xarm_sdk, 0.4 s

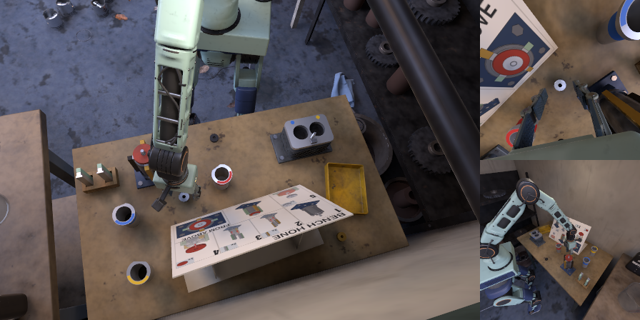R 534 -47 860, 1 0 -100, -9 -100 0, 64. Base. Camera 755 72 1765, -35 4 -94, -7 100 7
arm.set_servo_cartesian([533.9, -46.9, 859.7, -179.8, -0.6, -5.3])
arm.set_gripper_position(395)
base.move(0.0, 0.0, 0.0)

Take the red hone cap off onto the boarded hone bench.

arm.set_servo_cartesian([529.0, -54.4, 953.6, -180.2, -0.5, -11.8])
arm.set_gripper_position(453)
base.move(-0.2, -0.2, 0.0)
